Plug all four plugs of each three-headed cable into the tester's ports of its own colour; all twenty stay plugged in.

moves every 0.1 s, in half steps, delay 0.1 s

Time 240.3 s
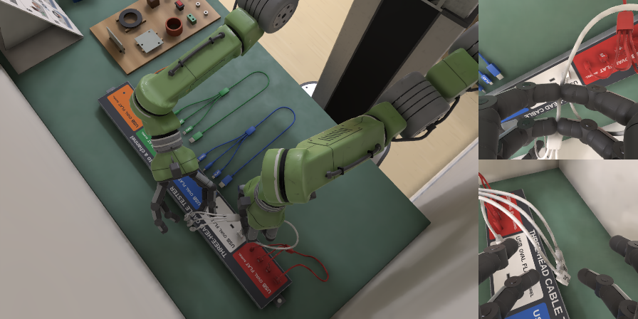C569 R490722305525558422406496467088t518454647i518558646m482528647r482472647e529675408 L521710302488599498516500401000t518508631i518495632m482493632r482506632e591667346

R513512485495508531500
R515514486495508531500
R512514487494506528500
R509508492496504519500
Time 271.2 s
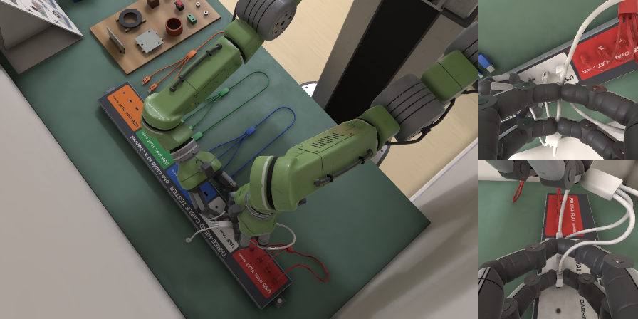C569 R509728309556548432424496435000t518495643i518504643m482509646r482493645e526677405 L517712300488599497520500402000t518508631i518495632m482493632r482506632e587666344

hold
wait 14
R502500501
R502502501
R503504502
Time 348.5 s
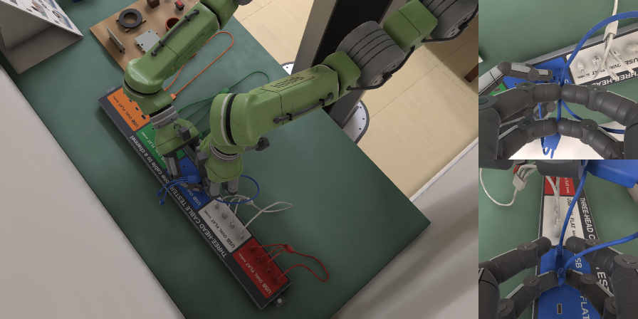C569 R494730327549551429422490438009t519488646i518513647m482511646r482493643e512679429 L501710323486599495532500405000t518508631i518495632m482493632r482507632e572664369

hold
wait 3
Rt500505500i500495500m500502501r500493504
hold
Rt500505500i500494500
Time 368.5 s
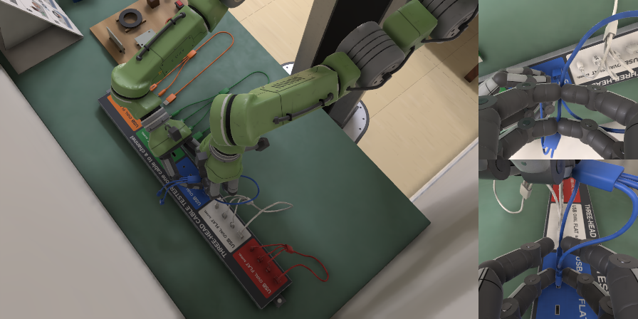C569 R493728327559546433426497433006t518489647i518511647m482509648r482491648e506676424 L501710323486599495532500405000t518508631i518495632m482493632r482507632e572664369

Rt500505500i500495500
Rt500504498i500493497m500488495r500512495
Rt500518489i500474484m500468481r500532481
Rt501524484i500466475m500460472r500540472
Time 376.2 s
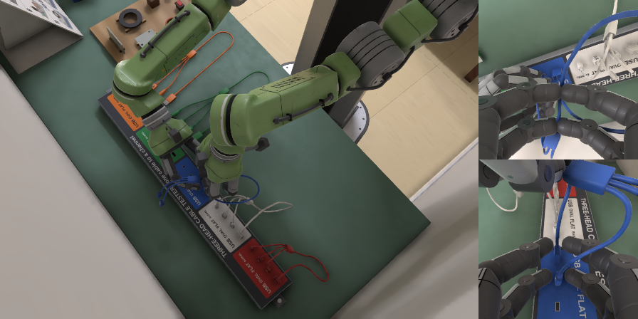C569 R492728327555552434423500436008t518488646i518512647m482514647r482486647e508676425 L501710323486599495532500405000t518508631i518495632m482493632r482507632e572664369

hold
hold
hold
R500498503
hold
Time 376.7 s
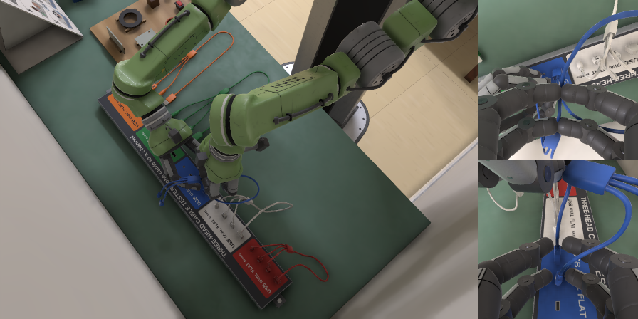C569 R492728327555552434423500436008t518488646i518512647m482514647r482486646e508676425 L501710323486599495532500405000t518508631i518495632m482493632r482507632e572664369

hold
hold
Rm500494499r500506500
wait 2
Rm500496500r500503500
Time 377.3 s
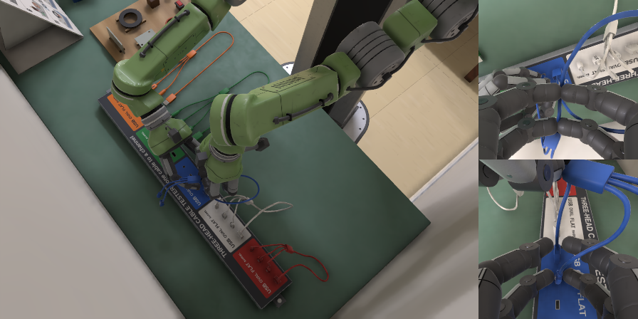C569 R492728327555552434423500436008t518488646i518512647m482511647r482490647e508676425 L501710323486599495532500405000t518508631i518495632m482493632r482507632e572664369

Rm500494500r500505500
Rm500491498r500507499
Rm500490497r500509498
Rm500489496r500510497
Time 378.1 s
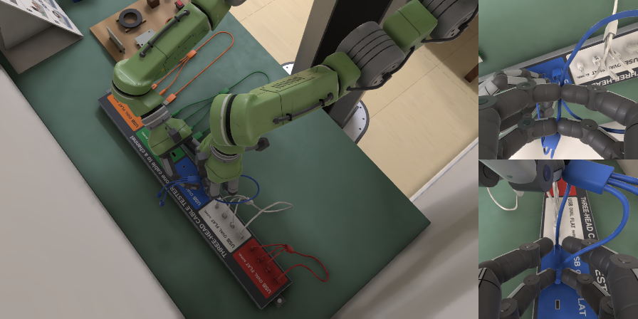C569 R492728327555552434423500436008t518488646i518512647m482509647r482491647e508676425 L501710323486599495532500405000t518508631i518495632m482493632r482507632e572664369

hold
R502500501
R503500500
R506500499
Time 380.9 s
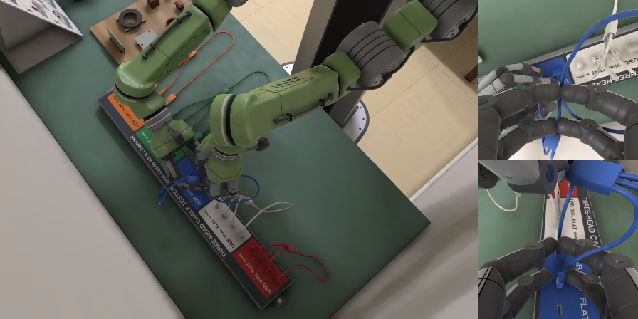C569 R493728327555552434423500436000t518493647i518506647m482513646r482486646e508676425 L501710323486599495532500405000t518508631i518495632m482493632r482507632e572664369

Rt500504500i500494500m500499500r500504500
Ri500496501m500504502r500496502
hold
Rt500507499i500495499
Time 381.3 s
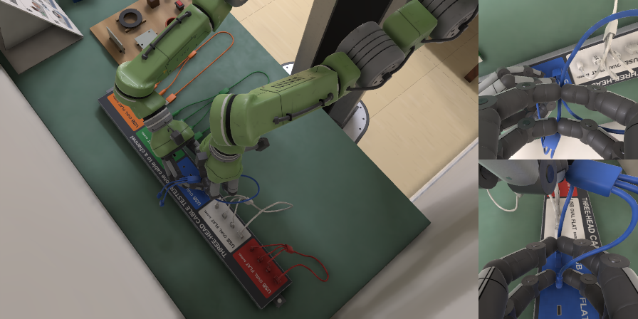C569 R493728327555552434423500436000t518493648i518505648m482513647r482489646e508676425 L501710323486599495532500405000t518508631i518495632m482493632r482507632e572664369

R502500501t500521488i500470481m500473486r500526486
Rt500536473i500452457m500453464r500546465
Rt501544460i500444435m500447446r500553447
Rm500448447r500551448
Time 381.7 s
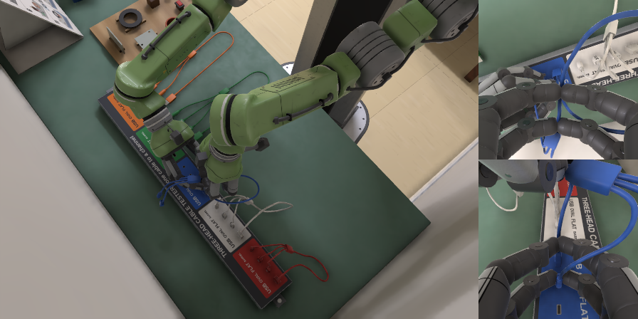C569 R493728327555552434423500436000t518497646i518505648m482509645r482493644e508676425 L501710323486599496532500405000t518508631i518495632m482493632r482507632e572664369

Rm500448448
Rt500540464m500448448r500550450
Rm500453452r500545454
hold
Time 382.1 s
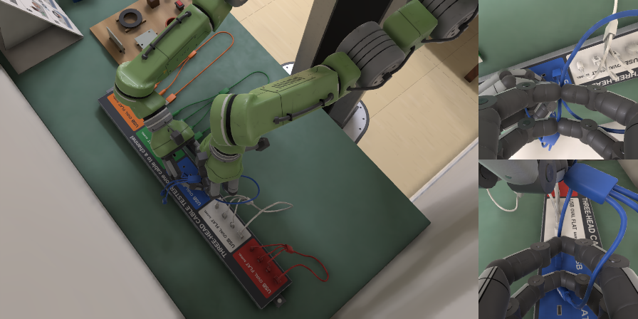C569 R493728327555552434423500436000t518498645i518506648m482504643r482498642e508676425 L501710323486599496532500405000t518508631i518495631m482493632r482507632e572664369

hold
hold
hold
Rm500452451
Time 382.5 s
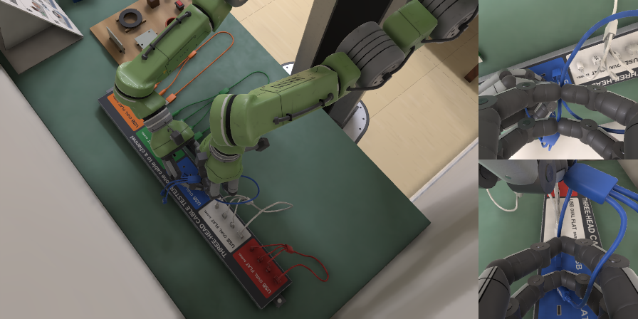C569 R493728327555552434423500436000t518498645i518506648m482505644r482498642e508676425 L501710323486599496532500405000t518508631i518495631m482493632r482507632e572664369

hold
hold
hold
Rm500451449
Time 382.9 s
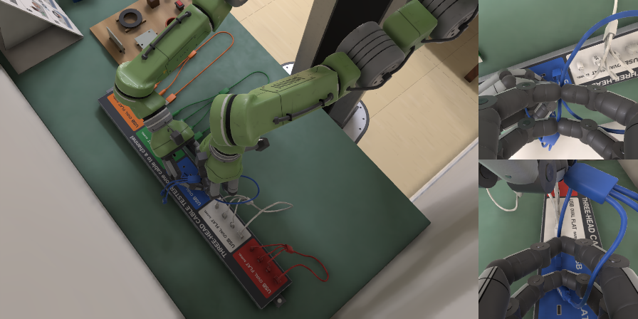C569 R493728327555552434423500436000t518498645i518506648m482506645r482498642e508676425 L501710323486599496532500405000t518508631i518495631m482493632r482507632e572664369

hold
hold
hold
hold
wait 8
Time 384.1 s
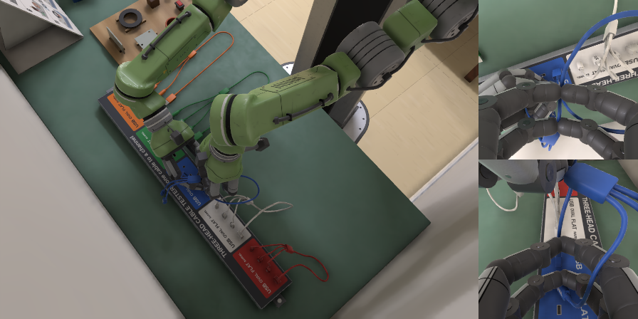C569 R493728327555552434423500436000t518498645i518506648m482506645r482498642e508676425 L501710323486599496532500405000t518508631i518495631m482493632r482507632e572664369

hold
hold
hold
hold
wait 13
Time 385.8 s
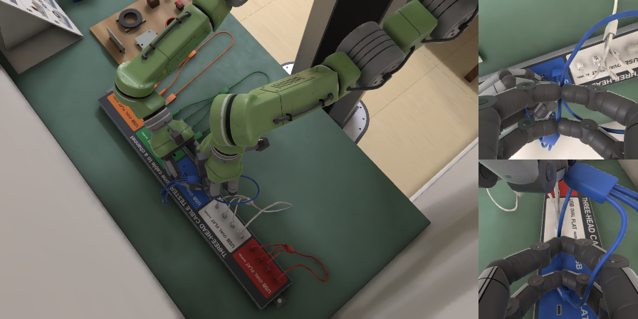C569 R493728327555552434423500436000t518498645i518506648m482506645r482498642e508676425 L501710323486599496532500405000t518508631i518495631m482493632r482507632e572664369

hold
hold
hold
hold
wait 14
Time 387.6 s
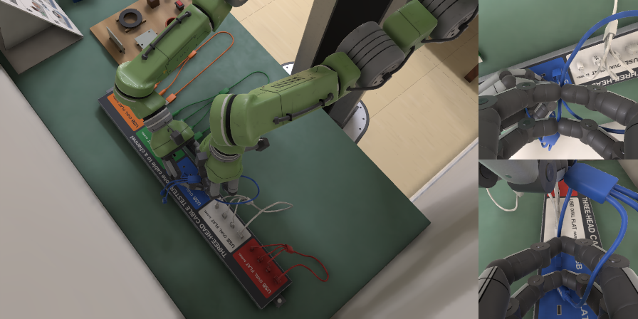C569 R493728327555552434423500436000t518498645i518506648m482506645r482498642e508676425 L501710323486599496532500405000t518508631i518495631m482493632r482507632e572664369

hold
hold
hold
hold
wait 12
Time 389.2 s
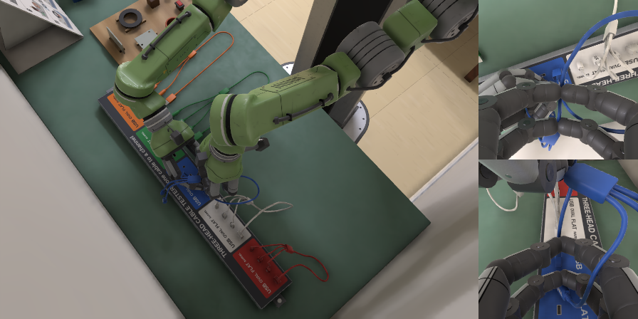C569 R493728327555552434423500436000t518498645i518506648m482506645r482498642e508676425 L501710323486599496532500405000t518508631i518495631m482493632r482507632e572664369

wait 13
Rt500535470i500446444m500454456r500541461
Rt500515487i500467474m500474481r500521485
Rt500487500i500504496m500506499r500489502
Rt500477502i500520499m500519502r500476505
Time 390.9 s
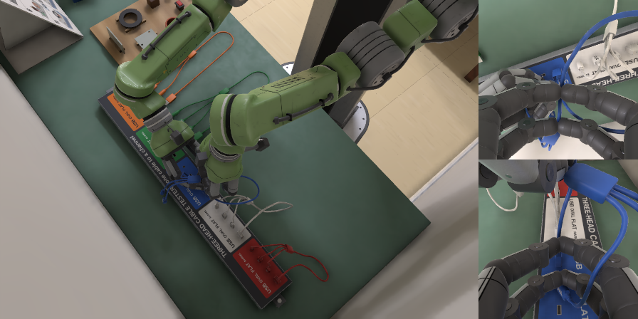C569 R493728327555552434423500436000t518494644i518504646m482507644r482497642e508676425 L501710323486599496532500405000t518508631i518495631m482493632r482507632e572664369

Rt500480502i500523501
Ri500518502m500516502
Rt500496500m500507501
hold
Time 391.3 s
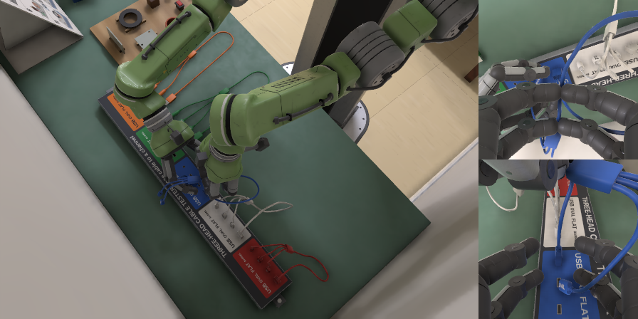C569 R493728327555552434423500436035t518474646i518525646m482525646r482475647e508676425 L501710323486599495532500405000t518508631i518495631m482493632r482507632e572664369

hold
hold
hold
hold
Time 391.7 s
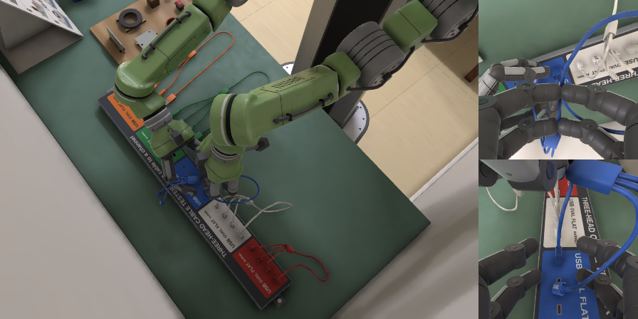C569 R493728327555552434423500436036t518474647i518526646m482526647r482474647e508676425 L501710323486599495532500405000t518508631i518495631m482493632r482507632e572664369

R500496500497500498500 L505498504500498500500
R496494502494500495500 L507496508500492500500
R492490504492500494500 L510494510500488500500
R488488503490500493500 L512496514500488500500
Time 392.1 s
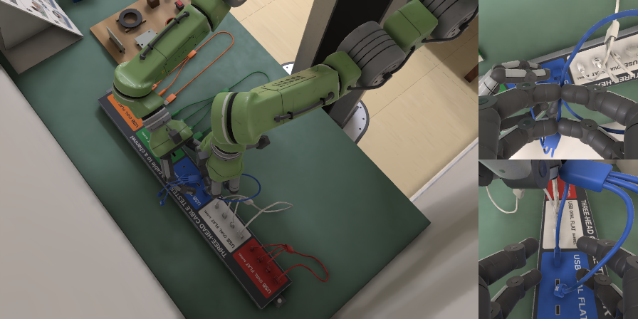C569 R492728327556548433423500436036t518474647i518526646m482526647r482474647e507676425 L502710324486599495536500407000t518508631i518495631m482493632r482507632e573664370

R484488505492500494500 L512496514500488500500
R485490511494500495500 L511494513500488500500
R484488515 L512494511500488500500
R483488520 L512496511500488500500
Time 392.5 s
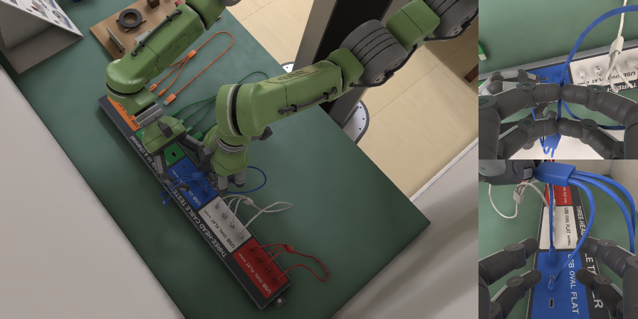C569 R489725328558543431423500436036t518474647i518526646m482526647r482474647e504676425 L504709326487599494544500410000t518508631i518495631m482493632r482507632e575666372

R488490516 L510496510500492500500
R496494509 L505498506500496500500
L503498502
hold
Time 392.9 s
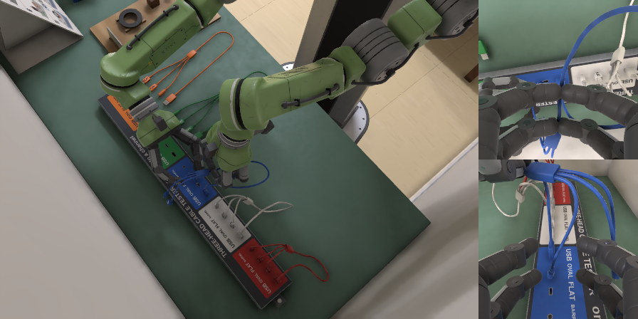C569 R487724331558543430423500436036t518474647i518526646m482526647r482474647e504676426 L504709328487599493548500412000t518508631i518495631m482493632r482507632e575666373

hold
hold
hold
R502498501 L503498502
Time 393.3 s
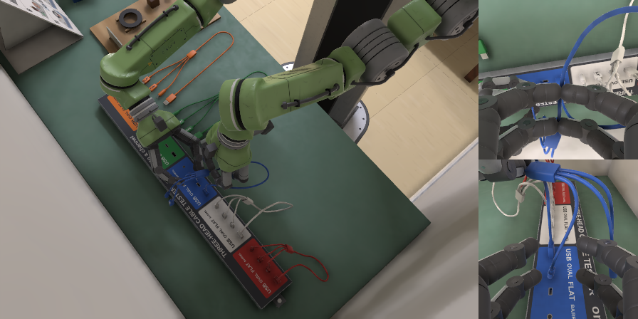C569 R487724330558543431423500436036t518474647i518526646m482526647r482474647e504676426 L504709327487599493548500412000t518508631i518495631m482493632r482507632e575666373

hold
L503498502
hold
hold
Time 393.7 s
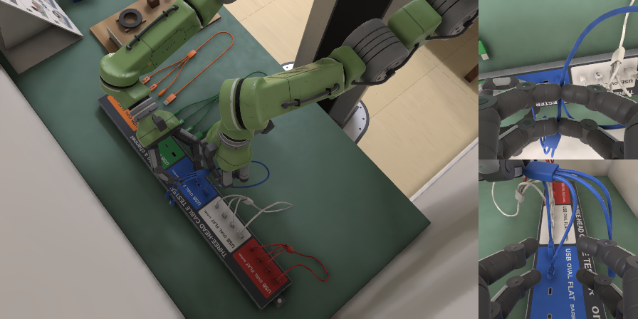C569 R487724330558543431423500436036t518474647i518526646m482526647r482474647e504675426 L505709328487599493548500412000t518508631i518495631m482493632r482507632e576666373

L508500496500492500500
L512504491500484500500
L514506491500480500500
L514504491500482500500
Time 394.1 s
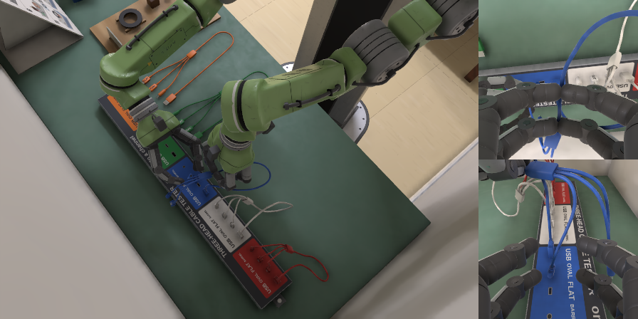C569 R487724330558543431423500436036t518474647i518526646m482526647r482474647e504675426 L506709326488599492555500417000t518508631i518495631m482493632r482507632e576667373

L509502494500488500500
hold
hold
hold
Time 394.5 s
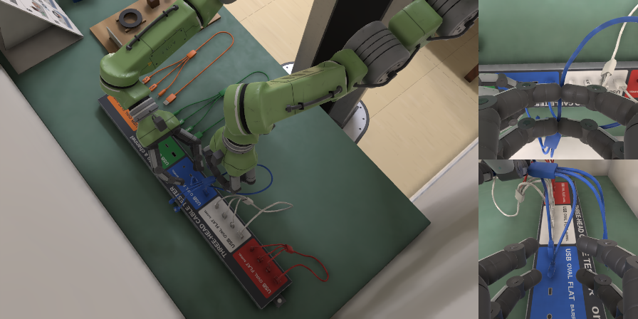C569 R487724330558543431423500436036t518474647i518526646m482526647r482474647e504675426 L507710325488599491560500420000t518508631i518495631m482493632r482507632e576668373

hold
hold
hold
hold
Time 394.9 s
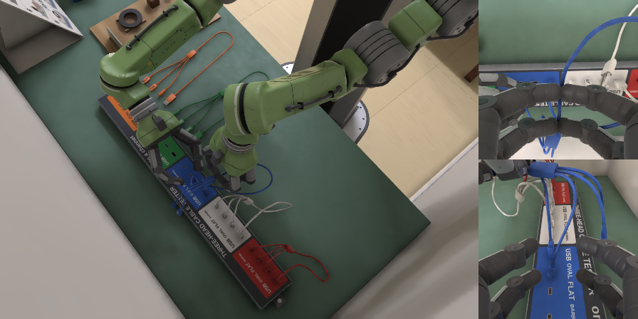C569 R487724330558543431423500436036t518474647i518526646m482526647r482474647e504675426 L507710325488599491559500420000t518508631i518495631m482493632r482507632e576667373

hold
hold
hold
hold
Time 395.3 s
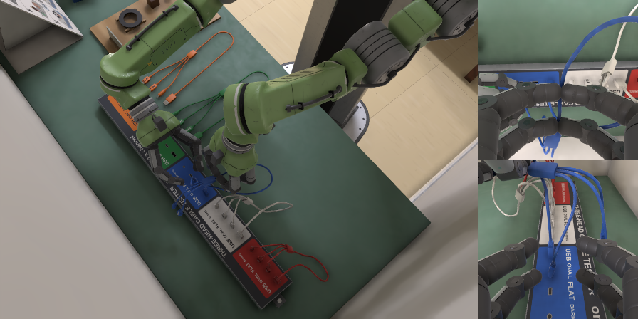C569 R487724330558543431423500436036t518474647i518526646m482526647r482474647e504675426 L507710325488599491559500420000t518508631i518495631m482493632r482507632e576667373

hold
hold
hold
R508504503499510492500t500503500i500498500m500497500r500503500
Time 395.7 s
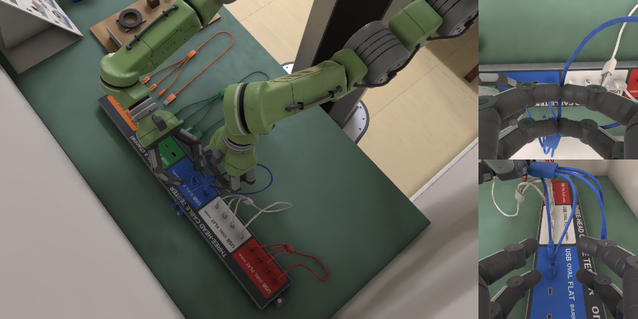C569 R487724330558543431423500436036t518474647i518526646m482526647r482474647e504675426 L507710325488599491559500420000t518508631i518495631m482493632r482507632e576667373

R512510504498518486500t500505499i500493499m500493498r500508498
R516514502497522483500t500520493i500472489m500471489r500529488
R515510496497520483500t500502500i500497500m500497500r500502500
R516510492498516486500t500514495i500481492m500480492r500519492
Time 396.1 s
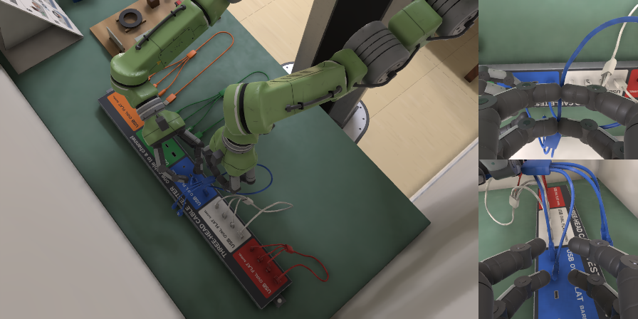C569 R489727330552536423416508447006t518487643i518509641m482508642r482492641e508680430 L507710325488599491559500420000t518508631i518495631m482493632r482507632e576667373

R513508489499510492500t500491504i500512505m500513505r500487506
R508504493500506497500
Ri500514505m500515505r500484505
R503498500m500507502r500493502
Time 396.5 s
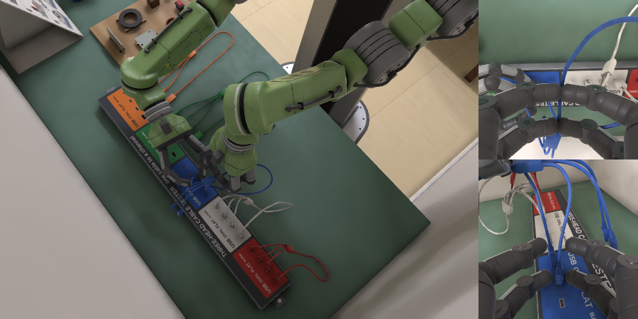C569 R490728328549534420413511451023t518480647i518519646m482519646r482481647e510681431 L507710325488599491559500420000t518508631i518495631m482493632r482507632e576667373

hold
Ri500501500
Rt500503500i500498500m500497500r500504500
Rt500506500i500495500m500495500r500506500
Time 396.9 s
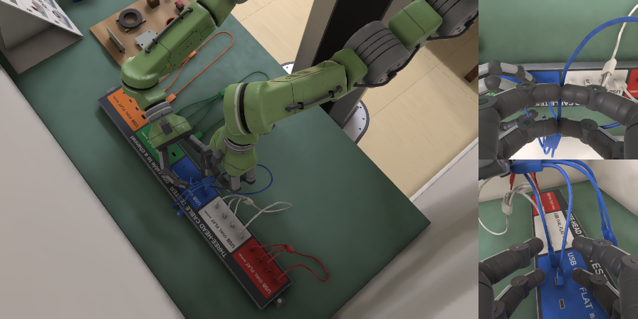C569 R490728328549534420413511451026t518479647i518521646m482521647r482479647e510681431 L507710325488599491559500420000t518508631i518495631m482493632r482507632e576667373

R501498498m500495500r500506499
Rt500506500i500495500m500495500r500506499
Rt500506500i500495500m500495500r500506500
Rt500506500i500495500m500495500r500505500
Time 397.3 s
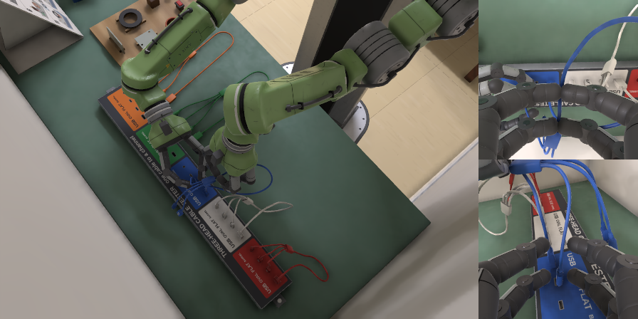C569 R490728328549534420413511451013t518487647i518515646m482515647r482486647e510681431 L507710325488599491559500420000t518508631i518495631m482493632r482507632e576667373

Rt500506500i500495500m500495500r500505500
Rt500506500i500495500m500495500r500506500
Rt500506500i500495500m500495500r500505500
Ri500495500m500499500r500501500
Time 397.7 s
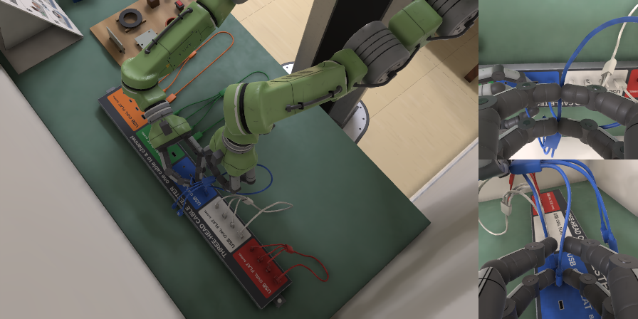C569 R490728328549534420413511451000t518494647i518510647m482511647r482491647e510681431 L507710325488599491559500420000t518508631i518495631m482493632r482507632e576667373

Ri500495500r500500499
Rt500502499i500498499m500495498r500505498
Rt500515492i500481489m500477489r500523489
Rt500508496i500491495m500488495r500513495
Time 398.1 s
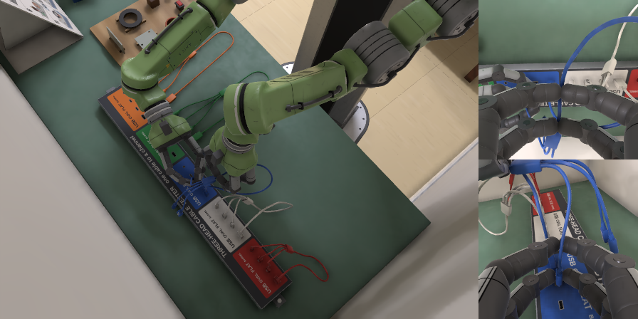C569 R490728328549534420413511451000t518496647i518508646m482510647r482492647e510681431 L507710325488599491559500420000t518508631i518495631m482493632r482507632e576667373

Rt500504498i500496498m500493497r500507497
R503498502499498502500r500506498
R508494499502490511500t500502498i500496498
R512490497503480522500
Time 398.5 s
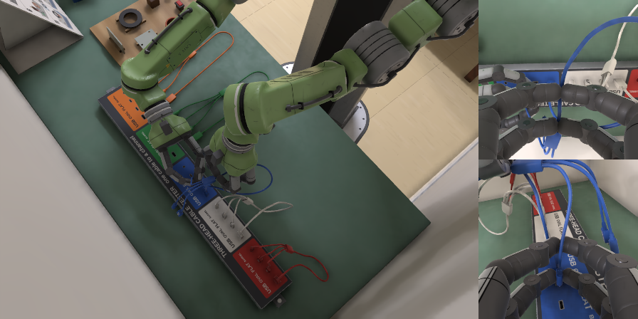C569 R491728328551535421414509449000t518496646i518509646m482510647r482491647e510680430 L507710325488599491559500420000t518508631i518495631m482493632r482507632e576667373

R515490496503476530500i500496498
R514496498504476528500
R511498498504484518500r500507497
hold
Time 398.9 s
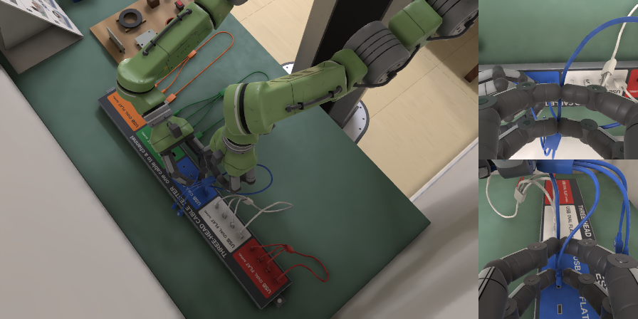C569 R493727327555546430423496437000t518496646i518508646m482510647r482491647e509678427 L507710325488599491559500420000t518508631i518495631m482493632r482507632e576667373

hold
Ri500497499
Rt500492501i500504501m500497500r500501500
Rm500495499r500502499
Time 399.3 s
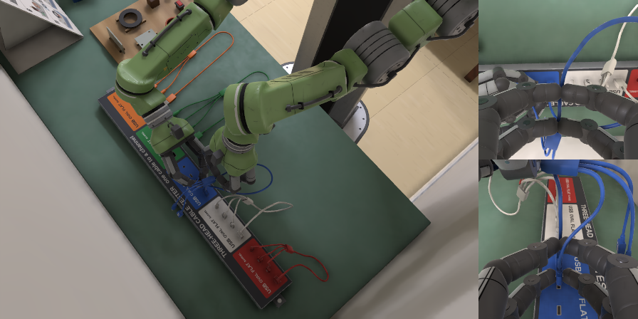C569 R493727327555547431423496436000t518494646i518509646m482510647r482491647e509678427 L507710325488599491559500420000t518508631i518495631m482493632r482507632e576667373

Rm500493498r500503498
Rt500498500m500491497r500505497
Ri500500501m500490496r500507496
Rt500501500i500499500m500489496r500509496
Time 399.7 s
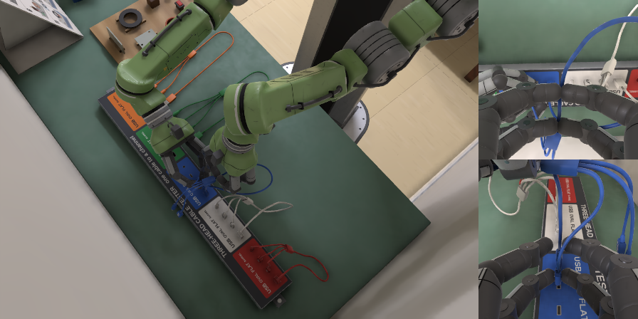C569 R493727327555547431423496436008t518488647i518512647m482508647r482489647e509678427 L507710325488599491559500420000t518508631i518495631m482493632r482507632e576667373

hold
hold
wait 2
Rt500505500i500495500m500499500r500501500
hold
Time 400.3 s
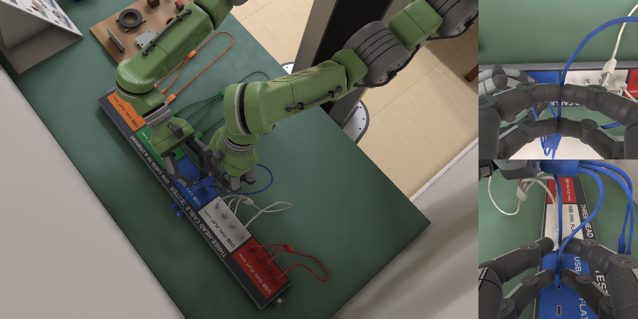C569 R493727327555547431423496436005t518490647i518510647m482508647r482489647e509678427 L507710325488599491559500420000t518508631i518495631m482493632r482507632e576667373

Rt500506500i500494500m500498499r500501500
Rt500504498i500493497m500490496r500509497
Rt500518489i500474483m500470482r500530483
Rt500524484i500466475m500462474r500538475
